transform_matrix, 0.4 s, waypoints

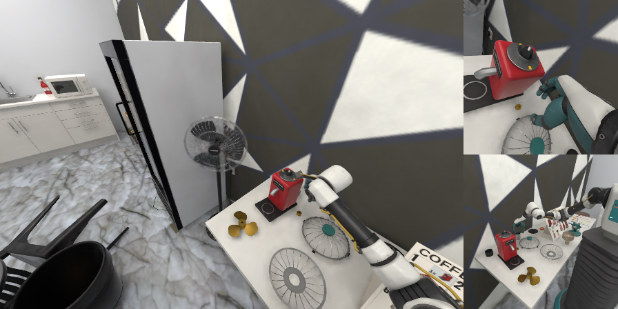R 454 -476 188, 1 -1 -100, 86 -51 1, 42, tips 15 18 125, 24 76 125, 6 75 126, -10 40 66, -22 39 60. Base. Camera 81 -27 726, 80 -20 -56, -24 -97 0
matrix: 0.513 0.859 0.006 0.454 0.859 -0.513 -0.005 -0.476 -0.001 0.008 -1.000 0.188; gripper: 0.042; thumb: 0.015 0.018 0.125; index: 0.024 0.076 0.125; middle: 0.006 0.075 0.126; ring: -0.010 0.040 0.066; little: -0.022 0.039 0.060
base: 0.000 0.000 0.000

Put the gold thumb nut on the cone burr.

matrix: 0.577 0.817 0.003 0.479 0.817 -0.577 0.005 -0.491 0.006 0.000 -1.000 0.046; little: -0.021 0.039 0.059
